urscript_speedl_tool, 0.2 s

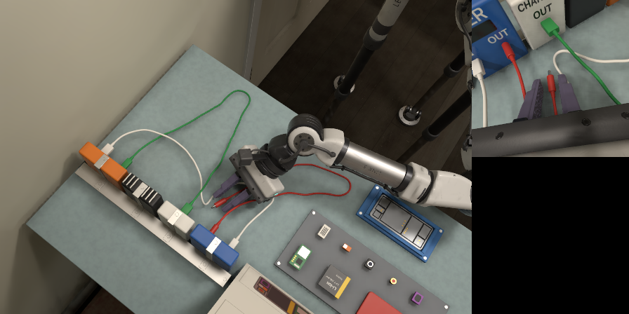R 23 929 247, -66 64 -40, -53 -1 85, 24. Camera 944, 5 94 35, 100 -5 0

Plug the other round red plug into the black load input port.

speedl(in_tool([0.007, 0.000, 0.001, 0.00, 0.00, 0.00]), a=5)
rq_move(254)
